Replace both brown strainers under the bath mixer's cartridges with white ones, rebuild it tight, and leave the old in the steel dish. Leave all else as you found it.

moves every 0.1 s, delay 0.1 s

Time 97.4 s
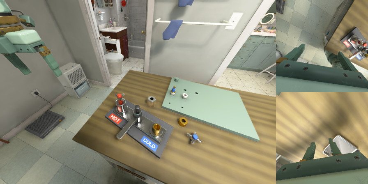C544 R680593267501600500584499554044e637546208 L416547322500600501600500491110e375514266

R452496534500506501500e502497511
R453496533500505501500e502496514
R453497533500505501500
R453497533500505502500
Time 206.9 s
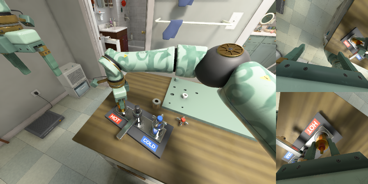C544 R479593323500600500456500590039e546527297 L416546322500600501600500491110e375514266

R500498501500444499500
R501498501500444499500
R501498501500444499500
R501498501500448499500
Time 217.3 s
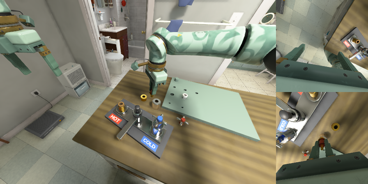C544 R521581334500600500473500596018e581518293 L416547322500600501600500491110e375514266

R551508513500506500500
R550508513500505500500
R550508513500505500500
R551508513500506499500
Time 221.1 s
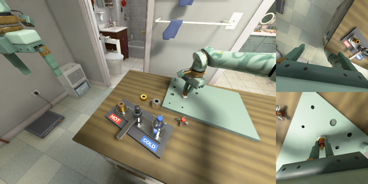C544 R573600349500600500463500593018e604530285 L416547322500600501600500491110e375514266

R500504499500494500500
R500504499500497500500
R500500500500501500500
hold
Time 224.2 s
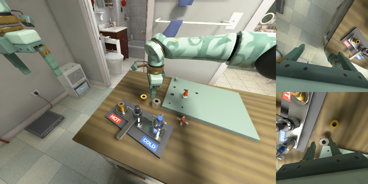C544 R515585334500600499498501600044e576521295 L416547322500600501600500491110e375514266

R446505484500511501500
R448505485500511501500
R452504487501510501500
R460503489501509501500
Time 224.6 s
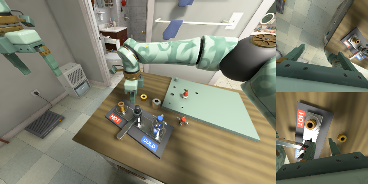C544 R492587327500600499514501599044e558524298 L416547322500600501600500491110e375514266

R473503492500507500500
R485502495500505500500
hold
R499499499
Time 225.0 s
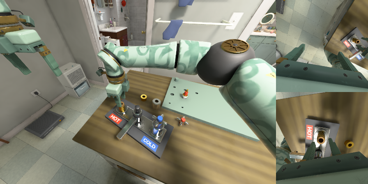C544 R479589324500600499525501597044e546526297 L416547322500600501600500491110e375514266

hold
hold
R500504499
R500508499501500500500
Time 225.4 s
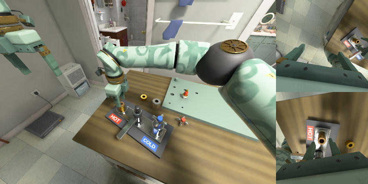C544 R479589324500600500525500597044e546526297 L416547322500600501600500491110e375514266

R501509499
R501508500
R500506500
R500504499
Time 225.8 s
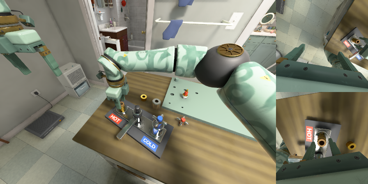C544 R479593324500600500525500597044e546527297 L416547322500600501600500491110e375514266

hold
hold
hold
R500499500500500500460
R500499500500500500460
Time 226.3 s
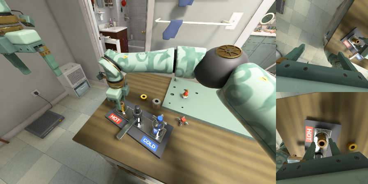C544 R479593323500600500525500597044e546528297 L416547322500600501600500491110e375514266

R500500499500500500464
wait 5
R500497500
R500492500
R500481500
R500469499
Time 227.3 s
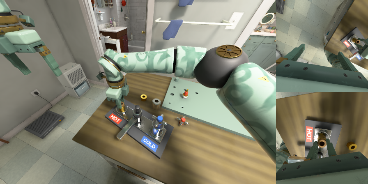C544 R479593323500600500525500597028e546528297 L416547322500600501600500491110e375514266

R500461499
R501454499
R506456497500501500500
R513467495
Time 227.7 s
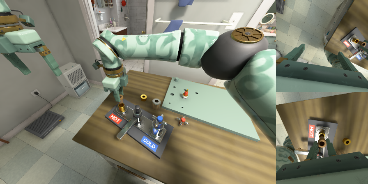C544 R479578323500600501525499597028e546519295 L416547322500600501600500491110e375514266

R526474493500503500500
R537478490499504500500
R546482487499504500500
R551487485499504500500
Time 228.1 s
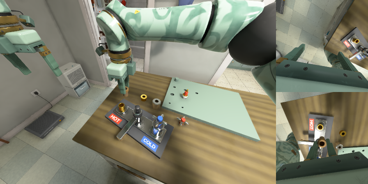C544 R489566321499600501529499596028e557511293 L416547322500600501600500491110e375514266

R553492485499505499500
R554495485499505499500e551498489
R554498485499505499500e551503487
R554501485499505500500e551504483
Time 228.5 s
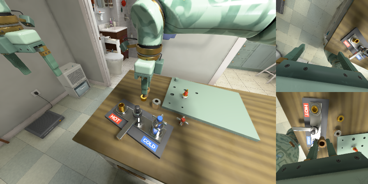C544 R511561315499600501535499594028e579508289 L416547322500600501600500491110e375514266

R553503485499504500500e549504479
R553505484499504499500
R553507485499505499500
R553507486499505500500
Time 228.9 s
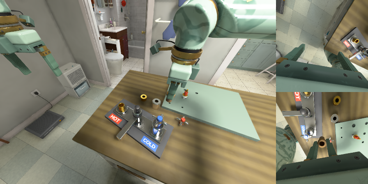C544 R533562309499600501541500591028e600510280 L416547322500600501600500491110e375514266

R553508485499504500500
R553509485499504499500
R552510485500505499500
R552511486500505500500
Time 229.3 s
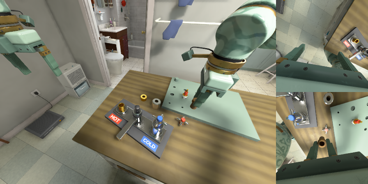C544 R555565303499600500547500588028e618515266 L416547322500600501600500491110e375514266

R553512485499504500500
R553511485499504499500
R553512486500504499500
R552512486500504499500
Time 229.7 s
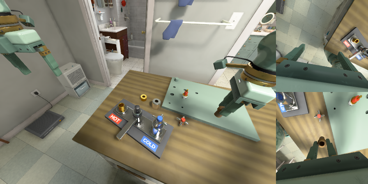C544 R577570297499600501552500585028e631523248 L416547322500600501600500491110e375514266

R553513486499505500500
R553513486499505499500
R553513486500504499500
R552513487500504499500
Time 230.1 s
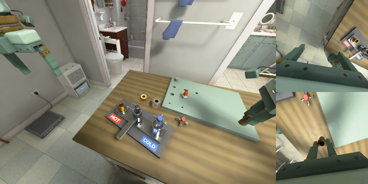C544 R600575291499600500558500581028e638534230 L416547322500600501600500491110e375514266

R553513487500505499500
R554513487499505499500
R554513486499504499500
R553513486500504499500e497516480
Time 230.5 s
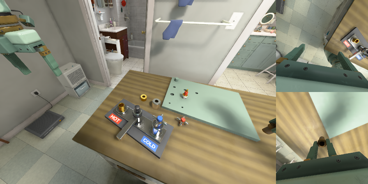C544 R622580286499600501563500577028e639544217 L416547322500600501600500491110e375514266

R553513486500504499500e497515484
R554513486500505499500
R554513486499505499500
R554513486499504499500
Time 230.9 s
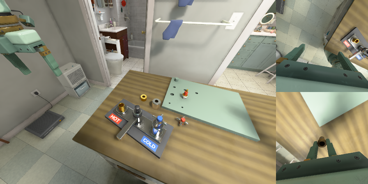C544 R644585280499600501568500573028e637550210 L416547322500600501600500491110e375514266

R555512487500504499500
R555511486500505499500e500500503
R554511486500505498500e501500507
R554511486500505498500
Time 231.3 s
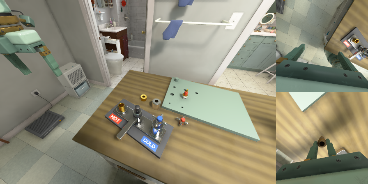C544 R667590274498600501573501569028e637549209 L416547322500600501600500491110e375514266

R555510486500505498500
R554509486499504499500
R551508486499504499500
R545506488499505498500
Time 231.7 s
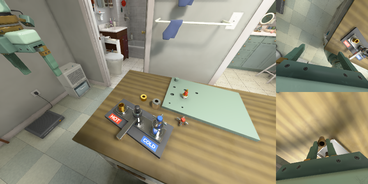C544 R688594268498600501577501564028e638545217 L416546322500600501600500491110e375514266

R534503491500504497500
R522502494500502498500
R511502496
R504500499
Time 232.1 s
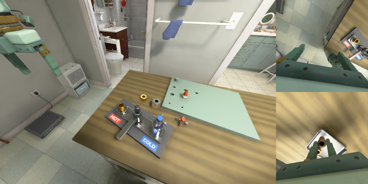C544 R702596264499600501580500560028e638540231 L416547322500600501600500491110e375514266

hold
hold
R500502500
R500504499
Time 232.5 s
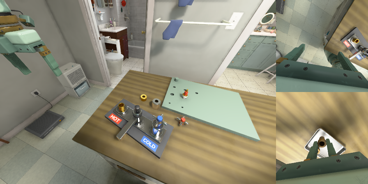C544 R703597264499600501580500560028e638540234 L416546322500600501600500491110e375514266

R499507499500501499500
R499510499
R499512499500500500500
R499512499
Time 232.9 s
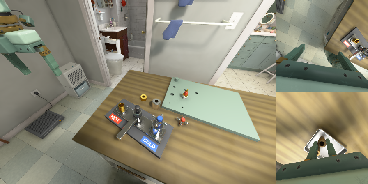C544 R703600264500600500581500559028e638541232 L416546322500600501600500491110e375514266

R499509499
R500506499
R500504499
R500503500
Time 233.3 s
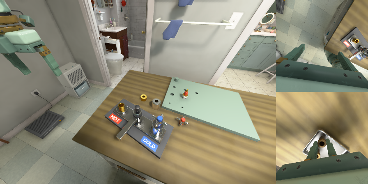C544 R703604264500600500581500559028e638542232 L416546322500600501600500491110e375514266

hold
R500503499500500500500
hold
hold
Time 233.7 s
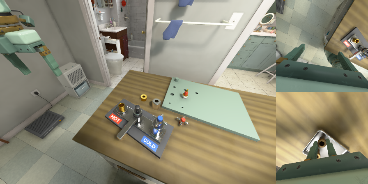C544 R703604264500600500581500559028e638542232 L416547322500600501600500491110e376514266

R501500500
hold
R500500500
hold
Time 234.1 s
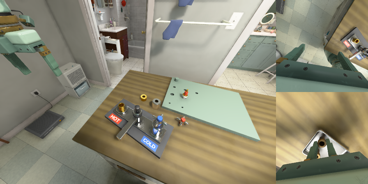C544 R703604264500600500581500559028e638542232 L416547322500600501600500491110e375514266

R500500499500500500516
hold
hold
hold
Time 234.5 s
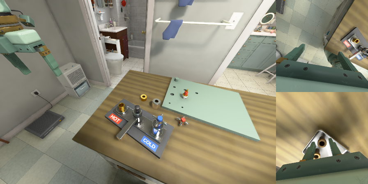C544 R703604264500600500581500559044e638542232 L416546322500600501600500491110e375514266

hold
R499494500
R499487500
R495484502500501500500
R489484506
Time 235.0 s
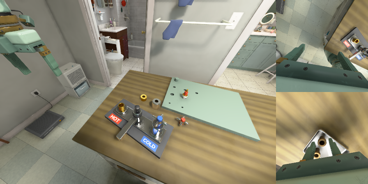C544 R703602264500600500581500559044e638541231 L416546322500600501600500491110e375514266

R479487513500503500500
R469489519500505500500
R460490525499506501500
R455491528499506501500
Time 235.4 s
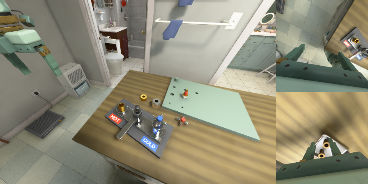C544 R695596269501600500583499556044e639542222 L416546322500600501600500491110e375514266

R452493530500506501500
R452494530500506501500
R452495530500506501500
R452496531500506501500
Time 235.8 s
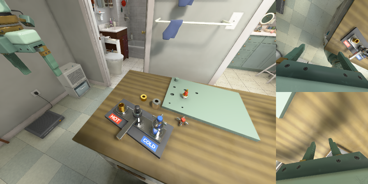C544 R676592282501600500588499548044e639543219 L416546322500600501600500491110e375514266

R452497530500506501500
R452497530500506501500
R452498530500505501500
R452498531500505501500e498488524
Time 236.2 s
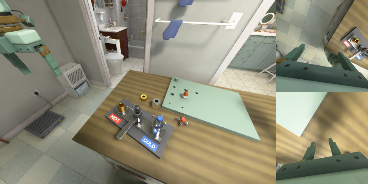C544 R656591295502600500592499540044e639541224 L416546322500600501600500491110e375514266

R452498530500506501500e497487527
R452498530500506501500e495487530
R453499530500506501500e493489533
R454499531500506501500e490490535
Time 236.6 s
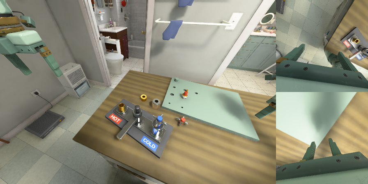C544 R636591308501600500595499532044e637536236 L416547322500600501600500491110e375515267

R454499530500506501500e488490536
R453499530500506500500
R453498530500506500500
R453499530500506500500
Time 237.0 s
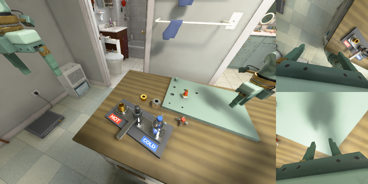C544 R616590321501600499597499524044e632531251 L416547322500600501600500491110e375514266

R454499531501506500500
R454499531501506500500
R454499530501505501500
R454499530501505500500
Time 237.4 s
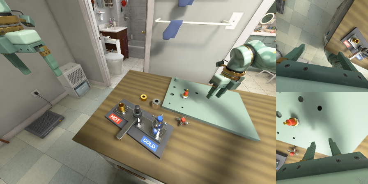C544 R596590335501600499599499515044e623530267 L416547322500600501600500491110e375514266

R457499528501506500500
R461499525500506500500
R472498519500505500500
R482499512501503500500
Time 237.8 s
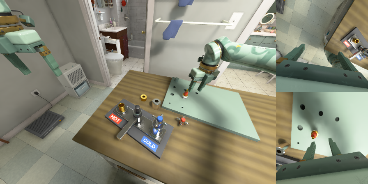C544 R578590347501600499600500507044e609530281 L416547322500600501600500491110e375514266

R492500505
R498499501
hold
hold
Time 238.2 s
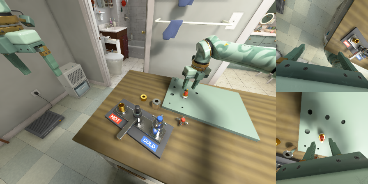C544 R573590350501600500600500504044e605530285 L416547322500600501600500491110e375514266

R500504499
R500509498500500501500
R500515498
R500521499
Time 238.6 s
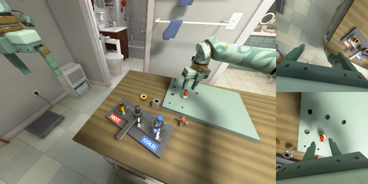C544 R573591350500600500600500504044e605531285 L416547322500600501600500491110e375514266

R500526499
R500527500
R500519500
R500509499
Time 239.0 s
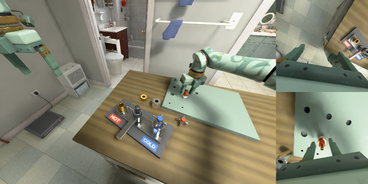C544 R573602350500600500600500504044e606537285 L416547322500600501600500491110e375514266

hold
hold
hold
R500499500500500500460
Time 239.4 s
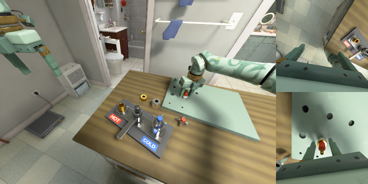C544 R573604349500600500600500504044e606538285 L416547322500600501600500491110e375514266

R500499500500500500460
R500499500500500500471
hold
hold
hold
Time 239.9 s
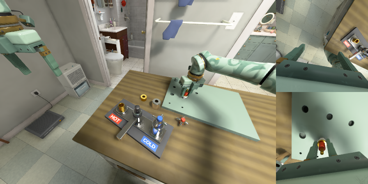C544 R573604350500600500600500504029e605538285 L416547322500600501600500491110e375514266

R500491499
R499482499
R494479498500498500500
R487481495500496500500
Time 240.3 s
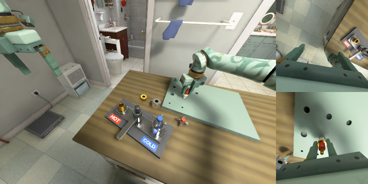C544 R573600349500600500600500504029e606536285 L416547322500600501600500491110e375514266

R474484492500493500500
R462485489500490500500
R453486486500489500500
R448487485500489500500
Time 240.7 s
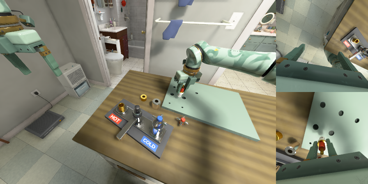C544 R560593346500600500599500516029e603532286 L416547322500600501600500491110e375514266

R446489484500488500500
R446490484500488500500
R446491484500489500500
R446492484500489500500
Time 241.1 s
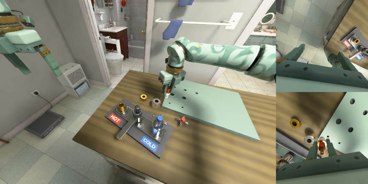C544 R537589340500600500595500532029e593529291 L416547322500600501600500491110e375514266

R446492485500488500500
R446493485500488500500
R446494484500489500500
R446495484500489501500
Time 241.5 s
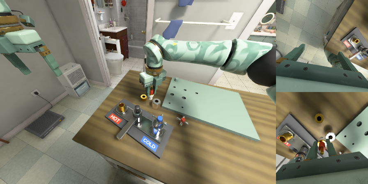C544 R514586333501600500588499548029e578526296 L416547322500600501600500491110e375514266

R446496485500489501500
R447497485500489500500
R451498486500488500500
R457499488501489501500
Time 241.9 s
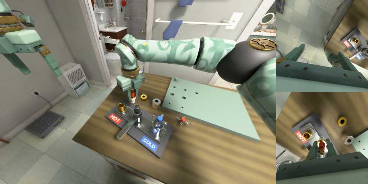C544 R491584327501600499579500562029e560525298 L416547322500600501600500491110e375514266

R469499491501491501500
R481499494500494500500
R492499497
hold
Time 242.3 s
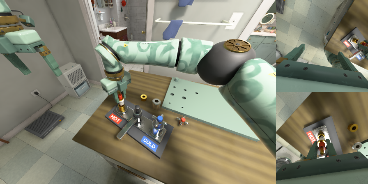C544 R479584324500600500571500571029e547525297 L416547322500600501600500491110e375514266

hold
hold
hold
R500501500
R500503499
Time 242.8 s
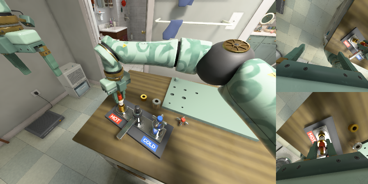C544 R479584324500600500571500571029e546526297 L416547322500600501600500491110e375514266

R500505499501496501500
R501505499501489501500
R501505500500485500500
R500505499500484500500
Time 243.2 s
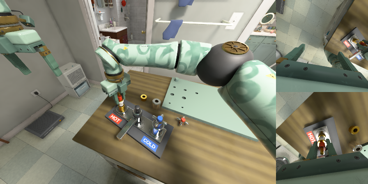C544 R479586324499600501566500575029e547527297 L416547322500600501600500491110e375514266

R500505499500484500500
R500507500500483500500
R500507500500483499500
R500506500500484499500
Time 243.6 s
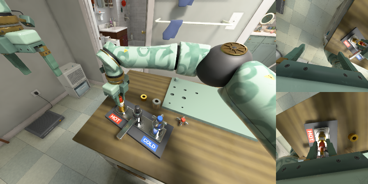C544 R479588324499600500546500589029e547527297 L416547322500600501600500491110e375514266

R501506500500484500500
R501506500500484500500
R501506500500484500500
R500506500500483500500
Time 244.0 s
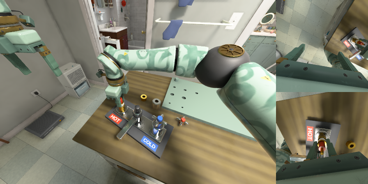C544 R479591323499600500523500597029e547528297 L416547322500600501600500491110e375514266

R501506500500483500500
R501506500500484500500
R501506500500484500500
R501506500500484499500
